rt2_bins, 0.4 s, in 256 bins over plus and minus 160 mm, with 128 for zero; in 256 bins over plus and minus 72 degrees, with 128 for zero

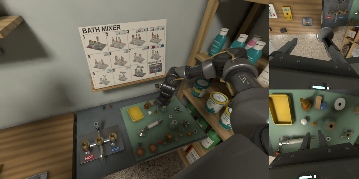R 521 -431 92, 15 3 -99, 21 -98 0, 26. L 400 270 531, 0 0 -100, -39 -92 0, 110. Base. Head -27 43. Camera 124 -38 764, 65 -33 -69, -46 -89 0

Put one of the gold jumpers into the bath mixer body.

0 140 126 126 128 128 128 195 128 128 128 128 128 128 0 128 128 128 128 128
